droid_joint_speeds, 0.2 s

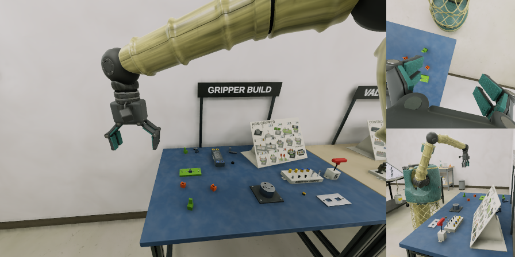R joints 151 9 65 102 -31 -75 70, 512 167 345, 0 0 -100, 0 100 0, 112. Torso joints 524. Base. Camera 143 -3 559, 92 -3 -39, -3 -100 0

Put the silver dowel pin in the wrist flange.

[0.00, 0.00, 0.00, 0.00, 0.00, 0.00, 0.00, 0.00, 0.000, 0.000, 0.000, -0.31]
